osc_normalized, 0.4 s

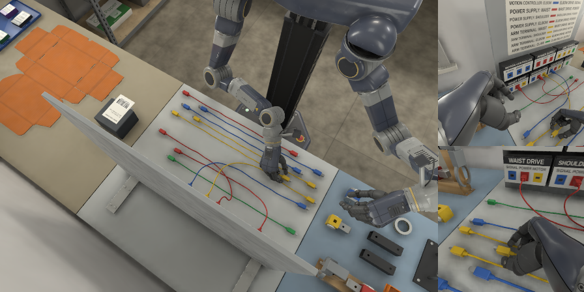R 368 196 16, 1 60 -80, 100 -2 0, 12, tips 15 28 125, 16 65 126, 6 44 74, -10 40 66, -22 39 60. L 424 374 271, -3 -61 -79, -95 26 -16, 12, tips 15 -28 124, 15 -66 125, 7 -44 74, -10 -40 66, -21 -39 60. Base. Camera 739 180 1056, -31 -23 -92, -54 84 -3

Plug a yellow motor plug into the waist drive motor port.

[0.000, 0.000, 0.000, 0.000, 0.000, 0.000, 0.98, 0.001, 0.051, 0.000, 0.001, -0.052, 0.002, 0.000, 0.000, 0.000, 0.000, 0.000, 0.000, 0.000, 0.000, 0.000, 0.000, 0.000, 0.000, 0.000, 0.000, 0.000, 0.76, 0.000, 0.000, 0.000, 0.000, 0.000, 0.000, 0.000, 0.000, 0.000, 0.000, 0.000, 0.000, 0.000, 0.000, 0.000, 0.000, 0.000, 0.000]
